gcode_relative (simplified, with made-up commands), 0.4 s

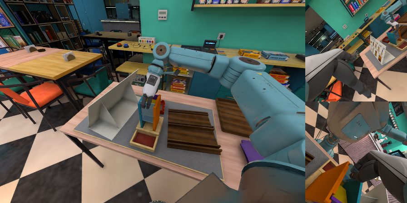R 468 -174 994, 11 19 -98, -68 73 6, 0, tips 16 39 124, 22 53 126, 4 54 125. L 540 412 1304, 4 -10 -99, -70 71 -10, 96, tips 15 12 123, 21 -106 124, 4 -106 125. Base. Head -28 42. Camera 164 -39 1315, 66 -35 -67, -47 -88 0

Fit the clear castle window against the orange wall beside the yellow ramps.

T1 G91 G1 X-0.2 Y-0.8 Z-9.7
T1 M100 (thumb) -2.4 -12.5 4.5
T1 M100 (index) 1.4 9.3 3.4
T1 M100 (middle) 0.5 4.6 1.4
